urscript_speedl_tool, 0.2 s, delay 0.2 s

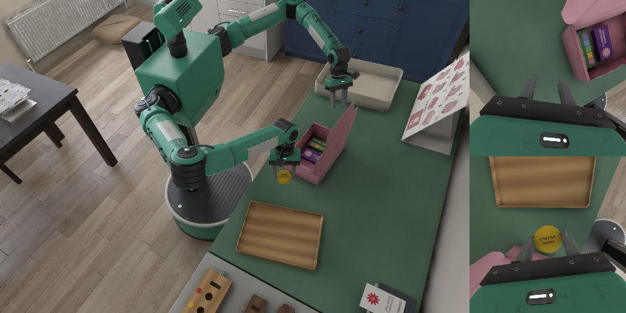R 78 1008 712, -3 98 -21, -99 0 11, 55. L 357 1010 1090, 5 93 -37, -93 -10 -36, 45. Base. Camera 1135, -8 77 63, 99 11 0

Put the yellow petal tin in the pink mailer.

speedl(in_tool([-0.221, -0.139, -0.026, 0.00, 0.00, 0.00]), a=5) # right
rq_move(135) # right
speedl(in_tool([-0.001, -0.002, 0.000, 0.00, 0.00, 0.00]), a=5) # left
rq_move(152) # left
set_base([0.000, 0.000, 0.00])
